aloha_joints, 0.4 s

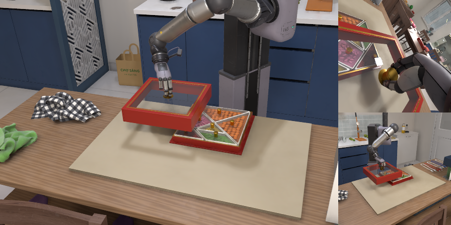R joints 144 57 -104 103 -81 82 38, 36 -575 164, 6 -5 -100, 89 -45 8, 17, tips 13 22 105, 21 53 106, 5 49 106, -8 34 48. Torso joints 800. Base. Camera 1122 -1307 852, -71 48 -51, 59 81 -6
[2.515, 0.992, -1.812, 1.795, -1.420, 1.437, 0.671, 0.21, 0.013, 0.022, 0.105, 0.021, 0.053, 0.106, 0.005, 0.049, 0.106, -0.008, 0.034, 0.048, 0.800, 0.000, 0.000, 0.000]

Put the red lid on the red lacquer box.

[2.499, 0.680, -1.507, 2.256, -1.268, 1.212, 0.469, 0.03, 0.014, 0.035, 0.101, 0.019, 0.045, 0.104, 0.005, 0.044, 0.104, -0.008, 0.036, 0.047, 0.801, 0.000, 0.000, 0.000]
